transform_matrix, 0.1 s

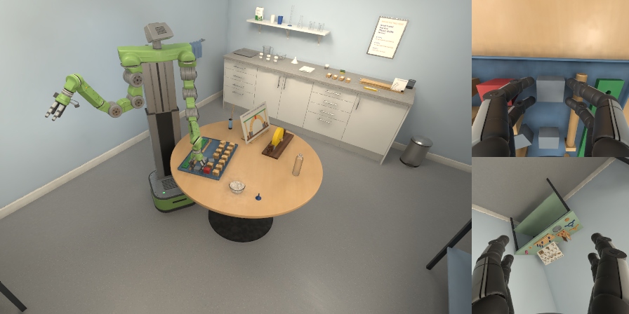R 267 -712 510, 24 -66 -71, 94 -3 34, 126, tips 18 -74 147, 18 74 147, -18 74 147, -18 -74 147. L 504 113 33, 0 0 -100, -67 -74 0, 50, tips 18 33 146, 18 -33 146, -18 -33 147, -18 34 146. Base. Camera 1994 -326 1332, -71 36 -61, 42 91 6
right matrix: 0.248 0.938 0.241 0.267 0.749 -0.028 -0.662 -0.712 -0.614 0.345 -0.710 0.510; gripper: 0.126; thumb: 0.018 -0.074 0.147; index: 0.018 0.074 0.147; middle: -0.018 0.074 0.147; ring: -0.018 -0.074 0.147
left matrix: 0.742 -0.671 -0.002 0.504 -0.671 -0.742 -0.002 0.113 0.000 0.003 -1.000 0.033; gripper: 0.050; thumb: 0.018 0.033 0.146; index: 0.018 -0.033 0.146; middle: -0.018 -0.033 0.147; ring: -0.018 0.034 0.146
base: 0.000 0.000 0.000

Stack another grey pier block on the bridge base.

right matrix: 0.247 0.938 0.241 0.267 0.749 -0.028 -0.662 -0.712 -0.614 0.344 -0.710 0.510
left matrix: 0.742 -0.671 -0.002 0.504 -0.671 -0.742 -0.002 0.113 0.000 0.003 -1.000 0.032; index: 0.018 -0.032 0.146; middle: -0.018 -0.031 0.147; ring: -0.018 0.033 0.146
